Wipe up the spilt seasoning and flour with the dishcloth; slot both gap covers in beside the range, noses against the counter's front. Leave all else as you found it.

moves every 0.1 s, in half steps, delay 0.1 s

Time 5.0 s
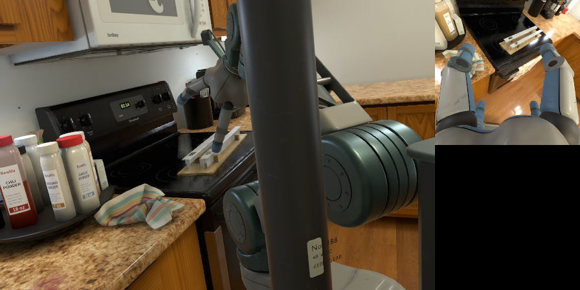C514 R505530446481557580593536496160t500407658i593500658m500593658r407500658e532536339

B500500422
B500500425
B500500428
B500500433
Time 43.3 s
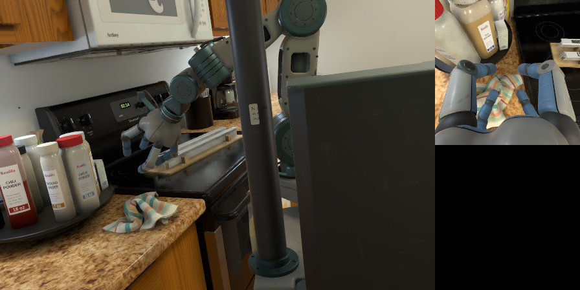C514 R440559484437568539578552535066t500458658i542500658m500543658r457500658e545487450

B563501510
B560501510
B554500508
B546500507
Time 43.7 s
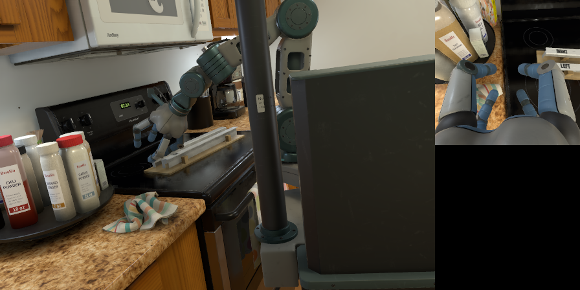C514 R442560510436568536577552538066t500458658i542500658m500543658r457500658e549487482

B536500507
B524500506
B512500502
B507500498
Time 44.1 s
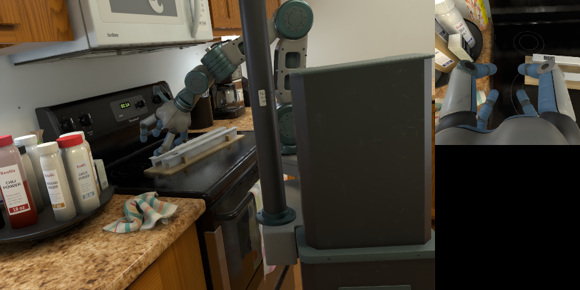C514 R443560522435568535576552539066t500458658i542500658m500543658r457500658e550487493

B514500491
B528500483
B541499475
B550499468
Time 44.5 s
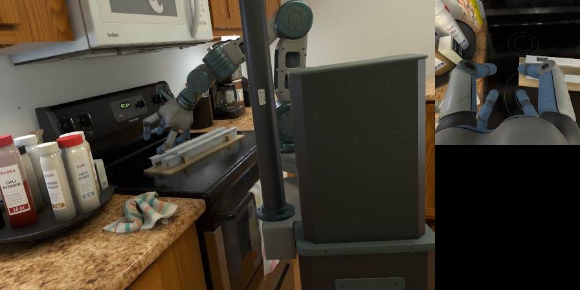C514 R445559530436568537577552538066t500458658i542500658m500543658r457500658e551487499

R504500501 B557498465
B561498464
B562498464
R500500500 B560498466
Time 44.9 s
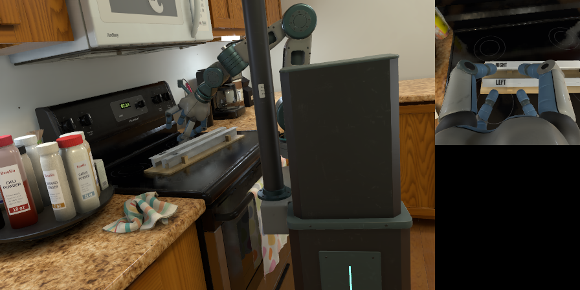C514 R462560571441568544581552528066t500458658i542500658m500543658r457500658e565487531

B554498469
B546499474
B536499481
B524499487
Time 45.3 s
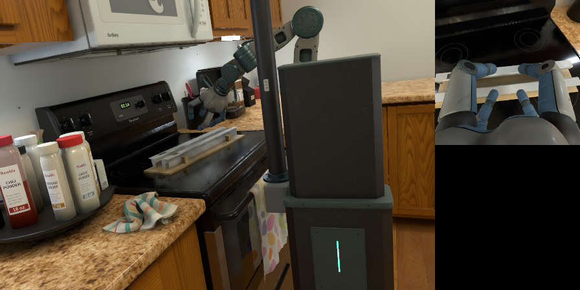C514 R478560601445568548583552521066t500458658i542500658m500543658r457500658e576487550

R497498497
hold
hold
hold
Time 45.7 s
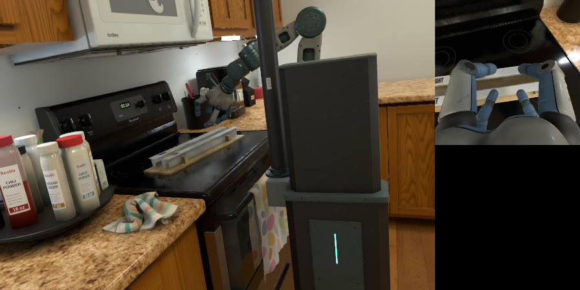C514 R481559606446568549583552520066t500458658i542500658m500543658r457500658e577487553

hold
R501500498
hold
hold
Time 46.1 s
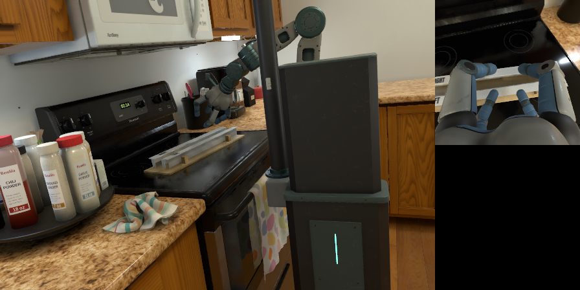C514 R480560606446568550583552520066t500458658i542500658m500543658r457500658e577487553

R500500496497500497500i501500500 B500500500
R500500489493500491500t500499500m500501500r499500500
R498502482485498483500
R498504473481498477500t500499500i501500500
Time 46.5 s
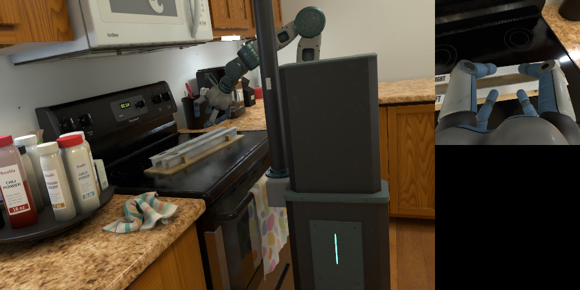C514 R481560605448571548585550518066t500457658i543500658m500543658r457500658e577486553

R496506466475498471500t500499500i501500500
R494506461472498468500t500499500i501500500m500501500r499500500
R494506459468498466500i501500500
R494508459468496466500t500501500i500500499r500500499
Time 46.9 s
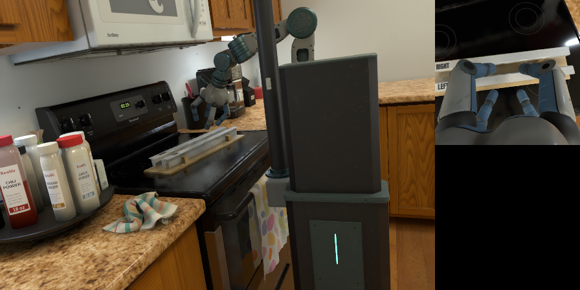C514 R480561597466589531594532512069t500456658i544500658m500544658r456500658e566486554

R490512464471496465500t500501500i499500500r501500500
R481516471473494466500m500498500r502500500
R469522479474492468500t500504499i494500499m500493498r507500499
R462526487475490471500t500501500i499500500m500499500r501500500
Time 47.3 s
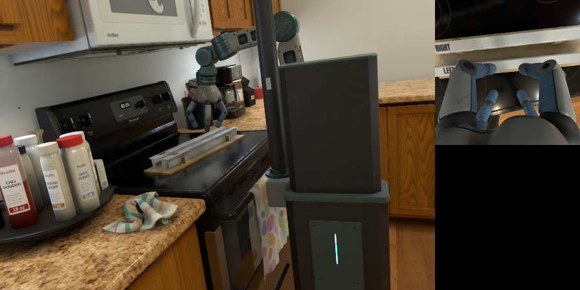C514 R478564589489599510599510511067t500457658i543500657m500543658r457500658e549488558

R459526495480490475500
R460526499484490481500
R470520501488492487500m500501500
R480512501493496491500i501500500
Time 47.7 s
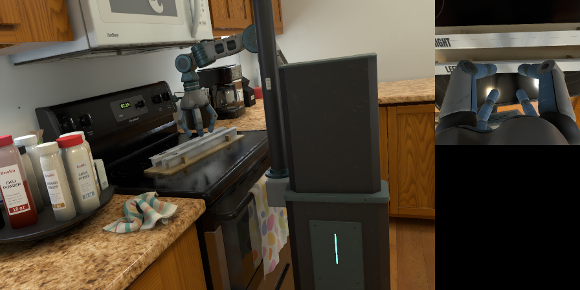C514 R471569588504600497599496517065t500458657i542500657m500542658r458500657e534493563

R491506501
hold
hold
hold
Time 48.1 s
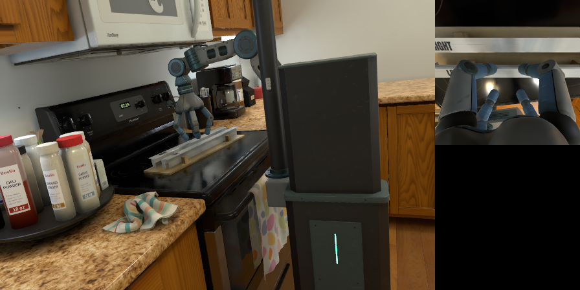C514 R468571588509599494598492519065t500458658i542500657m500542658r458500657e528496565

hold
R500502500
R500506500
R500514500
R500520500
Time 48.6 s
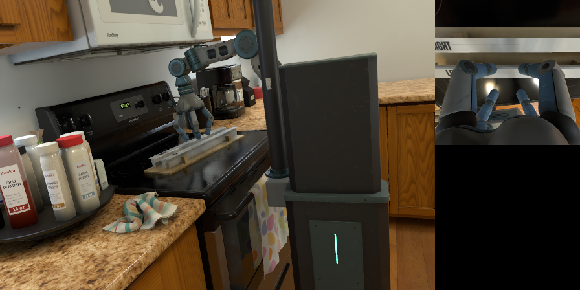C514 R468572588509599494598493519065t500458658i542500657m500542658r458500657e528496565

R499524502
R499526502
R500526500
R500522500
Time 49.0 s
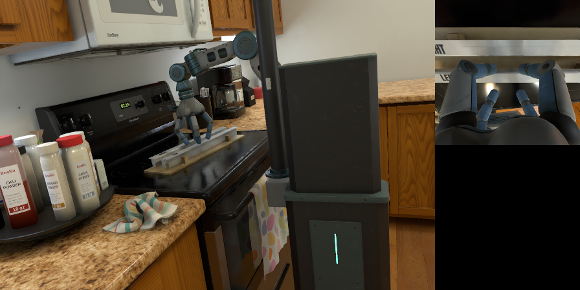C514 R468577588509599494598492519065t500458658i542500657m500542658r458500657e527497565

R500516500
R498510499
hold
hold
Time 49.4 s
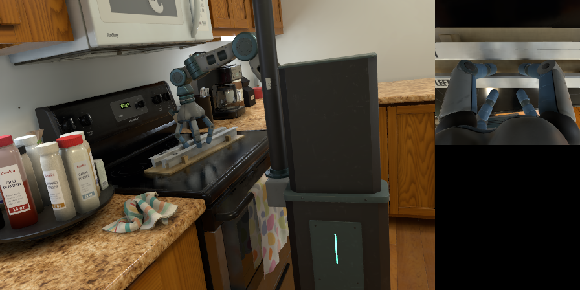C514 R468580588509599494598493519065t500458658i542500657m500542658r458500657e527497565

Rt500505500i495500500m500495500r505500500
hold
Rt500505500m500495500r505500500
Rt500505500i495500500m500495500r505500500
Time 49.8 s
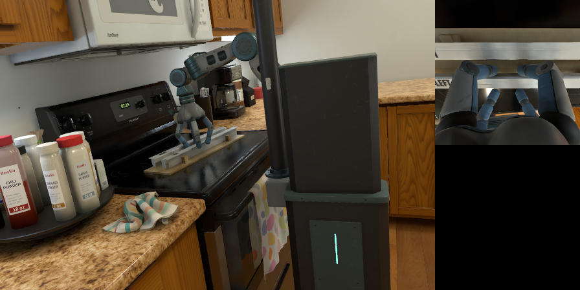C514 R468580588509599494598493519056t500463657i538500657m500538657r462500657e527497565

Rt500505500i495500500m500495500r505500500
Rt500505500m500495500r505500500
Rt500505500i495500500m500495500r505500500
Rt500501500i496500500m500495500r505500500
Ri495500500m500500499r500500499
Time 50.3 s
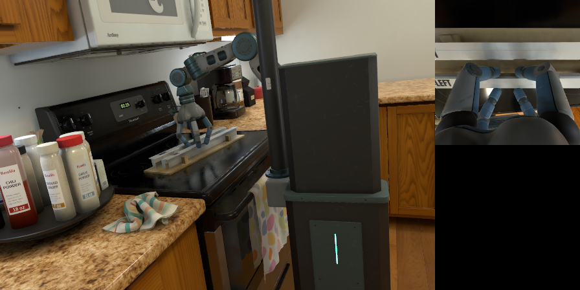C514 R468580588509599494598493519045t500468658i533500657m500533658r467500658e527497565

Rt500505498i495500498m500494498r506500498
Rt500511496i488500495m500487495r514500495
Rt500515494i481500491m500478491r522500491
Rt500514494i480500491r522500490
Rr521500491
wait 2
R502494501
R502486501
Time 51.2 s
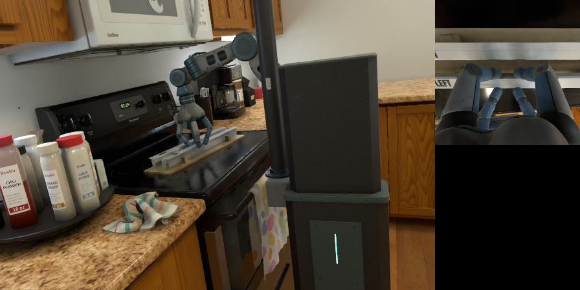C514 R468580588509599494598493519040t500470657i530500657m500530657r470500657e527497565

R500476500
R498468499
R501462498
R499460497500498500500
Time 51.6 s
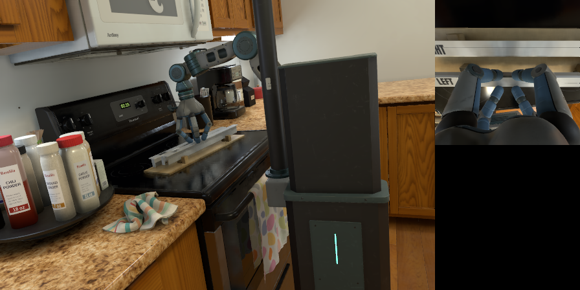C514 R468574588508599494598493519032t500475655i525500655m500526656r474500656e528496565

R496466488500490500500
R489476472500482500500
R480484452500470500500
R474490434501460498500
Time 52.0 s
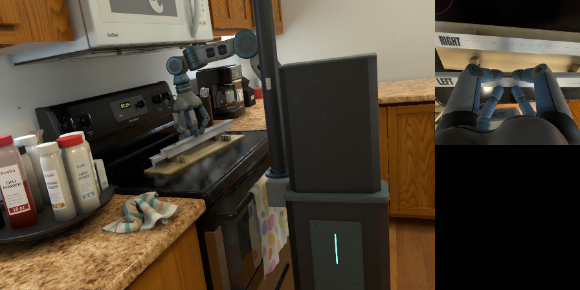C514 R466569584509599495596493528032t500475655i525500655m500526656r474500656e528495563

R469496421501452498500
R467498414502446501500
R466498412502444501500
R466498412500444500500
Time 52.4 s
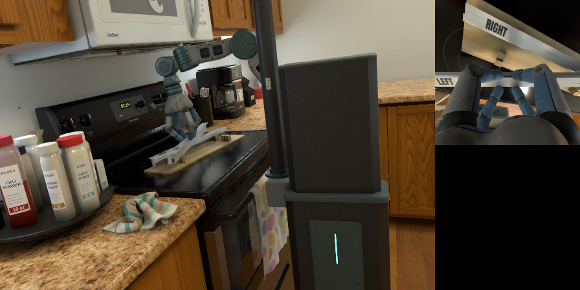C514 R459568568510600499579493560032t500475655i525500655m500526656r474500656e524496556

R464498411501444498500
R464498411502444501500
R466500412502444501500
R469502415500444500500
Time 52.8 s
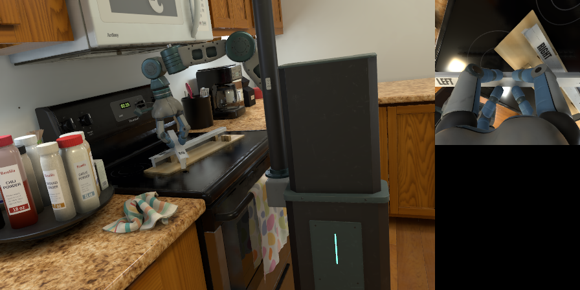C514 R452568549510599503548492587032t500475655i525500655m500526656r474500656e518497546

R468502417500446500500
R470504417502448501500
R474506419502450501500
R475508421500450500500
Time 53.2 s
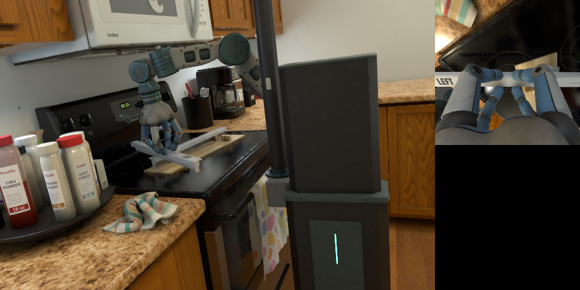C514 R445569531508599507511492599032t500475655i525500655m500526656r474500656e511498534

R475508426500452500500
R476512429502456501500
R479518438502464501500
R485524451499472502500
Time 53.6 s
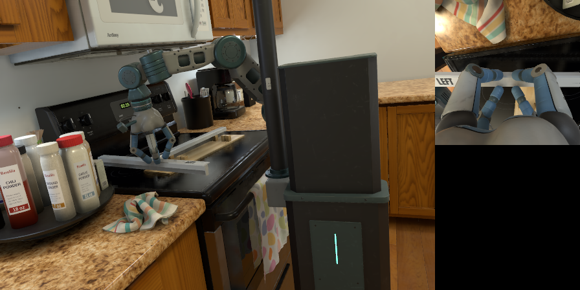C514 R439572514505599510474492596032t500475655i525500655m500526656r474500656e505501520

R489528468499484502500
R493526480499492502500
R494520487
R498514495
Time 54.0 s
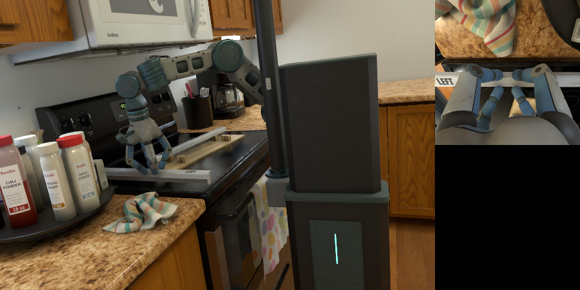C514 R437578509504599510466492594032t500475655i525500655m500526656r474500656e503503519

hold
hold
hold
hold
R500500500
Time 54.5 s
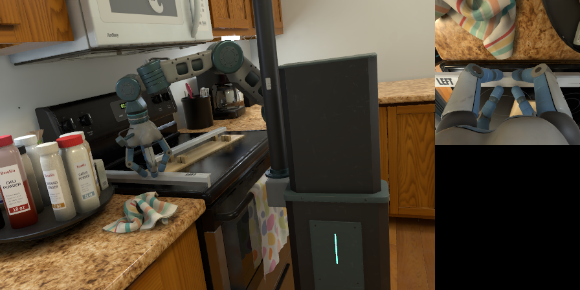C514 R437579509504599510466492594032t500475655i525500655m500526656r474500656e503503519

hold
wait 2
R495496496500498500500
R488496491
R485502483501498498500
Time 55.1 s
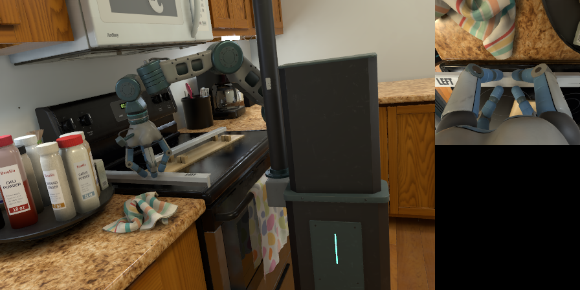C514 R436578508504599510466492594032t500475655i525500655m500526656r474500656e502504518

R485508477
R491516479
R495520485
R498522493
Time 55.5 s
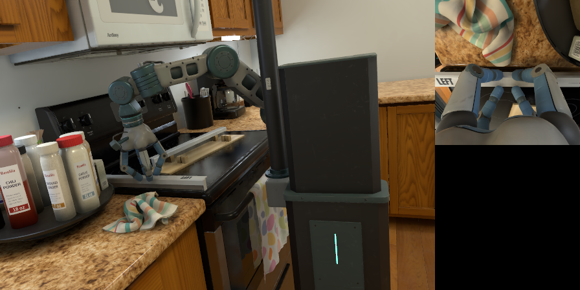C514 R434581504505599510465492593032t500475655i525500655m500526656r474500656e499507515

R499520497
R501514503
R504508506
R505502509
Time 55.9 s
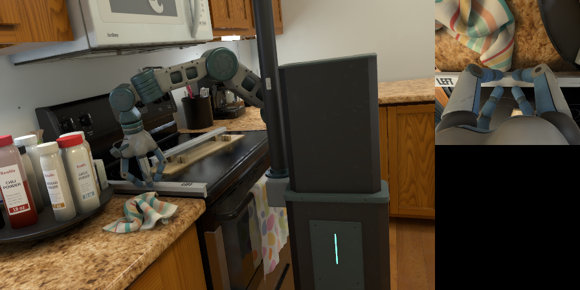C514 R434585504505599510465492593032t500475655i525500655m500526656r474500656e499508516

R505498510
R505498510
R505500510
R505502509
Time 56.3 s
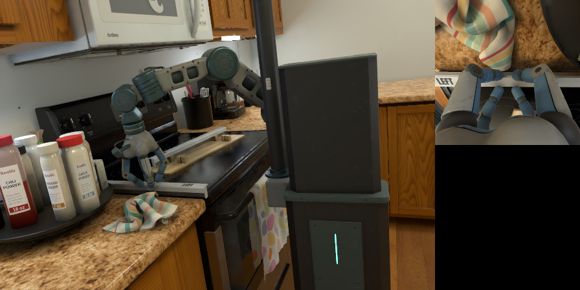C514 R434585505504599509466493594032t500475655i525500655m500526656r474500656e500507517

R505506509
R503512508
R503514508
R503514508
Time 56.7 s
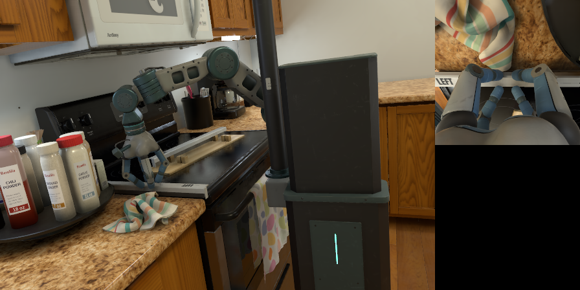C514 R434586505504600509466493594032t500475655i525500655m500526656r474500656e499507518

R502514505
R500512504
R498510506
R495506507
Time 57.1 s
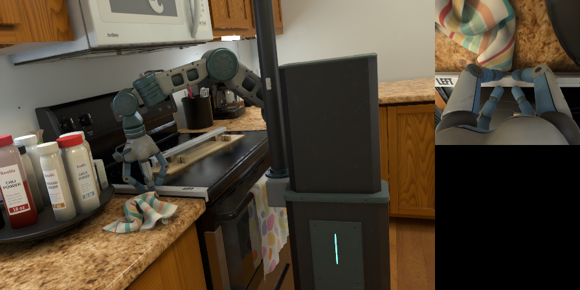C514 R434589505504599509466493594032t500475655i525500655m500526656r474500656e499508518

R492502510
R492500510
R492500510
R489500511
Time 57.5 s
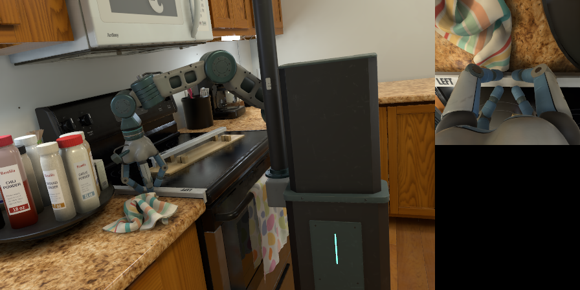C514 R433589505505599509466493594032t500474655i525500655m500526656r475500656e497510517

R487500512
hold
hold
hold
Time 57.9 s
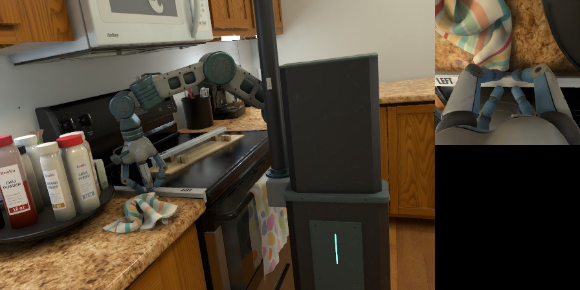C514 R433590505506599510465493593032t500474655i525500655m500526656r475500656e496510517

Rt500507497i489500495m500487494r513500494
Rt500499500i499500499m500498498r502500498
Rt500489502i511500502m500510501r490500501
Rt500486502i515500502m500515502r485500502
Rt500487502i516500503m500515503r485500503
Rt500494501i509500501m500508501
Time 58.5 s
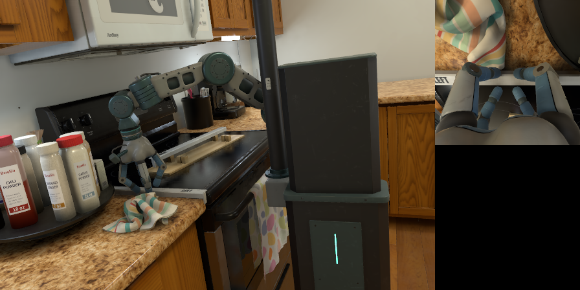C514 R431589507505599510466493594053t500463657i535500656m500535657r465500657e496510517

Ri503500500
R501500498m500501500r499500500
R501496498i499500500
R501490498
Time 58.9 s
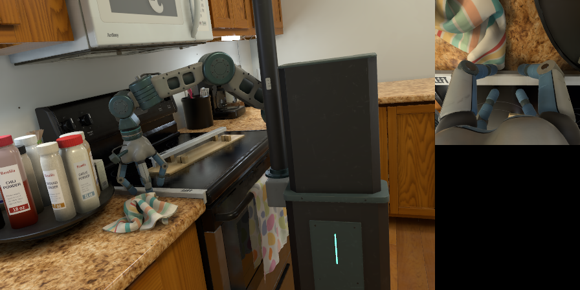C514 R431589507504599510465492593062t500459658i541500657m500540657r459500658e496510517

R503482497497500501500
R507476492495500502500
R512472481490502503500
R514474465483502504500
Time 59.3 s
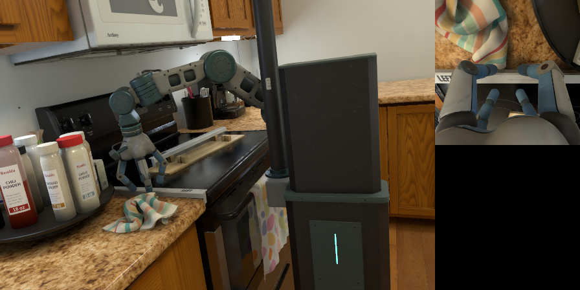C514 R432585505503600507465494594062t500459658i540500657m500540657r460500658e499508519

R519480452476500506500
R523486440469500507500
R524492439467502508500
R523494442469502507500
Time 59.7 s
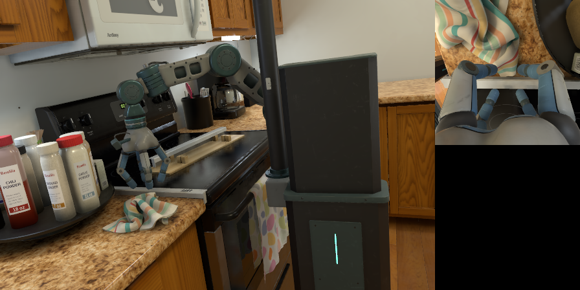C514 R435582494498600491466508594062t500459658i540500657m500540657r460500658e504504525

R520494454474502505500
R514496469481502503500
R507498483489500502500
R503500493
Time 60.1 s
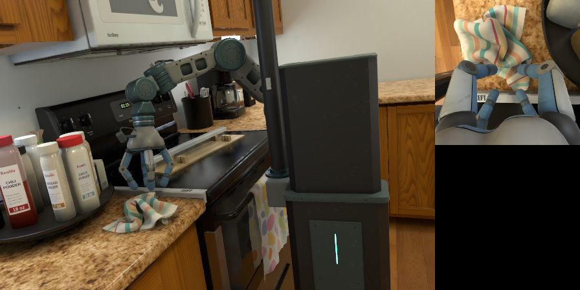C514 R439581486494597477467520592062t500460658i540500657m500540657r460500658e507502527

hold
hold
hold
R500506500
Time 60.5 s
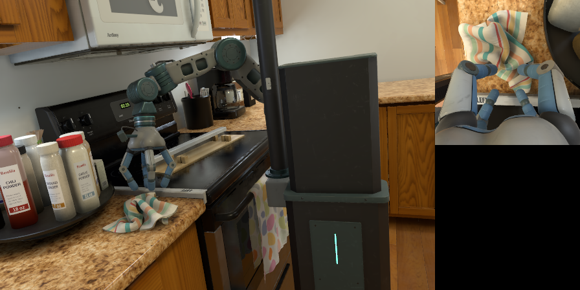C514 R439581485494596474466522591062t500460658i540500657m500540657r460500658e507502527

R498512499
R499520497
R500526496
R500530496
